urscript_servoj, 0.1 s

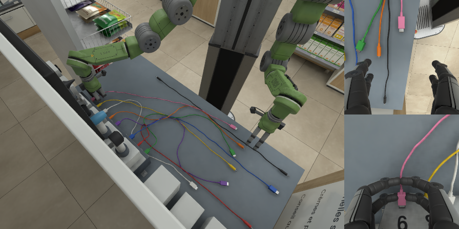R joints 46 29 10 51 145 111 28, 442 -576 26, 0 1 -100, 35 94 1, 0, tips 18 -8 131, 18 4 130, -18 14 130, -18 -14 130. L joints 9 -5 -9 129 116 153 92, 350 237 69, 0 0 -100, -96 26 0, 126, tips 18 74 147, 18 -74 147, -18 -74 147, -18 74 147. Torso joints 839. Base. Camera 835 13 821, -48 -20 -85, -39 92 1
servoj([0.8114, 0.5095, 0.1772, 0.8971, 2.5234, 1.9288, 0.4911]) # right
rq_move(255) # right
set_thumb([0.018, -0.008, 0.131]) # right
set_index([0.018, 0.004, 0.130]) # right
set_middle([-0.018, 0.014, 0.130]) # right
set_ring([-0.018, -0.014, 0.130]) # right
servoj([0.1519, -0.0921, -0.1496, 2.2433, 2.0249, 2.6662, 1.6046]) # left
rq_move(0) # left
set_thumb([0.018, 0.074, 0.147]) # left
set_index([0.018, -0.074, 0.147]) # left
set_middle([-0.018, -0.074, 0.147]) # left
set_ring([-0.018, 0.074, 0.147]) # left
set_torso([0.839])
set_base([0.000, 0.000, 0.0000])

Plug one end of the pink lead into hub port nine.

servoj([0.8074, 0.5368, 0.1619, 0.8715, 2.5330, 1.9093, 0.5049]) # right
rq_move(254) # right
set_thumb([0.018, 0.011, 0.116]) # right
set_index([0.018, -0.023, 0.106]) # right
set_middle([-0.018, -0.014, 0.109]) # right
set_ring([-0.018, 0.015, 0.109]) # right
